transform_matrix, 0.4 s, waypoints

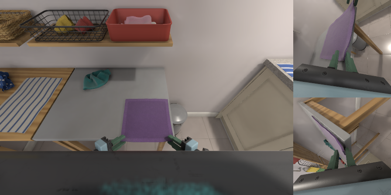R 306 -117 22, 67 60 -44, -54 -1 -84, 21. L 306 117 22, 66 -62 -43, -55 0 -84, 21. Base. Head 0 52. Camera 130 0 581, 62 0 -79, 0 -100 0
right matrix: 0.512 -0.540 0.668 0.306 -0.797 -0.009 0.604 -0.117 -0.320 -0.841 -0.435 0.022; gripper: 0.021
left matrix: -0.518 -0.545 0.659 0.306 -0.785 -0.002 -0.619 0.117 0.339 -0.838 -0.427 0.022; gripper: 0.021
base: 0.000 0.000 0.000
head: 0.000 0.908

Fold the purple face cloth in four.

right matrix: 0.512 -0.540 0.668 0.311 -0.794 -0.001 0.608 -0.117 -0.328 -0.841 -0.430 0.026; gripper: 0.018
left matrix: -0.518 -0.544 0.660 0.310 -0.786 -0.001 -0.619 0.116 0.337 -0.839 -0.427 0.027; gripper: 0.018
head: 0.000 0.907
